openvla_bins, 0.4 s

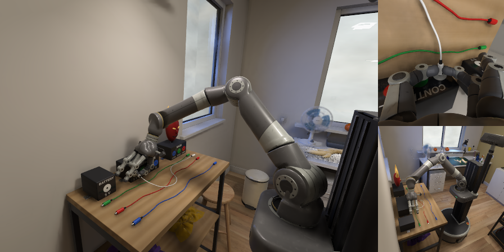R -244 234 843, -35 93 -7, -47 -24 -85, 5, tips 0 -16 158, 30 95 176, 0 12 161, -30 95 177. Base. Camera 1342, 5 -97 -25

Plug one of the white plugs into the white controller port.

123 127 131 128 128 128 0 128 128 128 128 128 128 128 128 128 128 128 128 128 128 128
